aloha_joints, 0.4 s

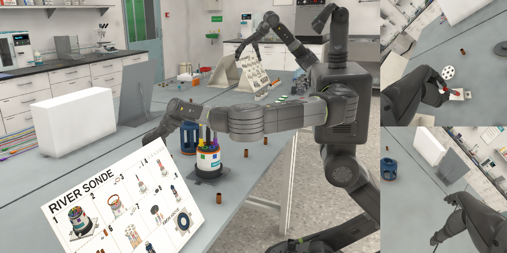R joints 110 82 -59 105 -90 101 -158, 383 -440 386, 0 0 -100, 100 0 0, 96, tips 15 -12 123, 21 106 124, 4 106 125, -13 107 122, -28 104 102. L joints 94 41 -96 80 60 -62 58, 644 257 115, 0 0 -100, -98 -18 0, 3, tips 16 -34 123, 17 -59 124, 6 -43 73, -10 -40 65, -21 -39 59. Torso joints 262. Base. Camera 199 1235 626, 28 -90 -34, -96 -28 -3
[1.641, 0.720, -1.670, 1.388, 1.053, -1.077, 1.008, 0.03, 0.016, -0.034, 0.123, 0.017, -0.059, 0.124, 0.006, -0.043, 0.073, -0.010, -0.040, 0.065, -0.021, -0.039, 0.059, 1.915, 1.438, -1.024, 1.829, -1.568, 1.758, -2.763, 1.00, 0.015, -0.012, 0.123, 0.021, 0.106, 0.124, 0.004, 0.106, 0.125, -0.013, 0.107, 0.122, -0.028, 0.104, 0.102, 0.262, 0.000, 0.000, 0.000]

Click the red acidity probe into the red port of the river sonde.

[1.641, 0.720, -1.671, 1.389, 1.053, -1.077, 1.009, 0.13, 0.015, -0.028, 0.125, 0.015, -0.066, 0.126, 0.006, -0.043, 0.074, -0.010, -0.040, 0.066, -0.021, -0.039, 0.059, 1.915, 1.438, -1.024, 1.829, -1.568, 1.758, -2.763, 1.00, 0.015, -0.012, 0.123, 0.021, 0.106, 0.124, 0.004, 0.106, 0.125, -0.013, 0.107, 0.122, -0.028, 0.104, 0.102, 0.262, 0.000, 0.000, 0.000]
